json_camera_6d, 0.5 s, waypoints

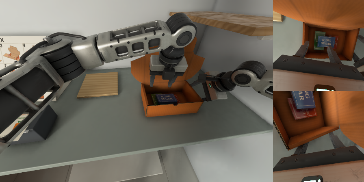R 277 9 505, -23 29 93, -9 -96 27, 70. L 99 -31 431, -2 54 84, 100 4 0, 63. Base. Head 6 40. Camera 382, 0 -77 -64
{"right": {"position": [0.277, 0.009, 0.505], "rotation": [-0.970, 0.019, -0.243, -0.087, -0.958, 0.272], "gripper": 0.070}, "left": {"position": [0.099, -0.031, 0.431], "rotation": [0.030, -0.839, 0.544, 0.999, 0.036, 0.000], "gripper": 0.063}, "base": [0.000, 0.000, 0.000], "head": [0.098, 0.699]}

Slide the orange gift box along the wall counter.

{"right": {"position": [0.220, 0.019, 0.491], "rotation": [-0.973, 0.009, -0.230, -0.073, -0.960, 0.270], "gripper": 0.070}, "left": {"position": [-0.013, -0.047, 0.383], "rotation": [0.347, -0.754, 0.558, 0.938, 0.280, -0.204], "gripper": 0.031}, "base": [0.000, 0.000, 0.000], "head": [0.098, 0.698]}
